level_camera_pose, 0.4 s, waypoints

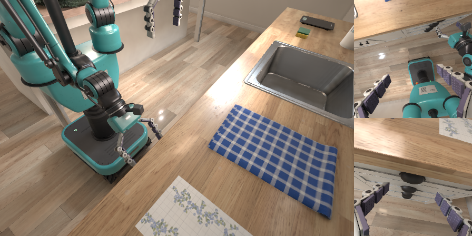R -60 514 305, 56 73 -40, -58 0 -81, 116. L -25 236 580, 0 100 0, -58 0 -82, 116. Camera 592, 5 75 66, 100 -6 0
R485628326556573460442500419116 L494559395500600500442500418116

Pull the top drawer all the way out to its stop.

R487632326557571459442500419116
